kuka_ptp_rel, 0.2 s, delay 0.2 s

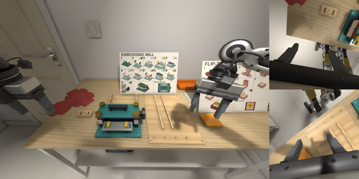R joints 96 65 -85 112 -68 104 -105, 347 -264 164, -25 10 -96, 40 91 -1, 70. L joints 105 81 -85 123 103 -105 44, 328 335 191, 0 0 -100, 1 -100 0, 87. Torso joints 353. Base. Head 0 37. Camera 127 0 435, 80 0 -61, 0 -100 0

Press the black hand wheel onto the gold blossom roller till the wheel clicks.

R: PTP_REL {A1 0.92, A2 3.85, A3 1.74, A4 3.32, A5 -2.53, A6 0.55, A7 -7.58}
